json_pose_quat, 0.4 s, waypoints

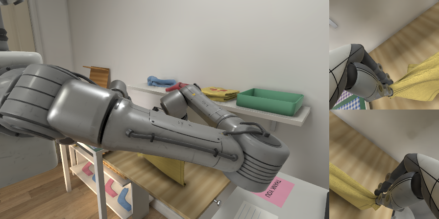R 575 -157 920, -7 0 -100, 100 3 -7, 0, tips 17 41 135, 26 54 136, 3 52 135, -11 50 131. L 565 139 920, -7 -1 -100, -100 -4 7, 0, tips 17 -40 136, 25 -55 136, 9 -57 136, -11 -52 131. Base. Camera 2 -589 1299, 70 66 -29, 69 -72 2
{"right": {"position": [0.575, -0.157, 0.920], "rotation": [0.024, -0.696, -0.717, 0.022], "gripper": 0.000, "thumb": [0.017, 0.041, 0.135], "index": [0.026, 0.054, 0.136], "middle": [0.003, 0.052, 0.135], "ring": [-0.011, 0.050, 0.131]}, "left": {"position": [0.565, 0.139, 0.920], "rotation": [0.026, 0.720, -0.693, -0.021], "gripper": 0.000, "thumb": [0.017, -0.040, 0.136], "index": [0.025, -0.055, 0.136], "middle": [0.009, -0.057, 0.136], "ring": [-0.011, -0.052, 0.131]}, "base": [0.000, 0.000, 0.000]}

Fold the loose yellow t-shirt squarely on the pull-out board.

{"right": {"position": [0.554, -0.158, 0.966], "rotation": [0.036, -0.693, -0.719, 0.039], "thumb": [0.023, 0.085, 0.111], "index": [0.018, 0.030, 0.124], "middle": [0.006, 0.041, 0.128], "ring": [-0.011, 0.052, 0.132]}, "left": {"position": [0.545, 0.138, 0.967], "rotation": [0.037, 0.717, -0.695, -0.035], "thumb": [0.023, -0.086, 0.111], "index": [0.019, -0.031, 0.123], "middle": [0.006, -0.044, 0.128], "ring": [-0.012, -0.052, 0.131]}}
